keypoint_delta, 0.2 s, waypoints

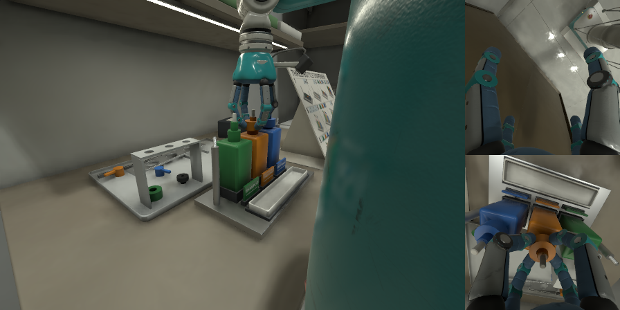R 42 73 389, 0 100 0, -92 0 -39, 28, tips 0 -21 123, 21 0 122, 0 20 122, -21 0 122. L -444 -56 -292, 0 100 0, 51 0 86, 126, tips 0 73 123, 73 0 123, 0 -73 123, -73 0 123. Base. Head -60 20. Camera 222, 0 35 94, 100 0 0

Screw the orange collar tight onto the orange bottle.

R500500500487500492511500510t500512495i483500492m500482491r517500492 B500500500
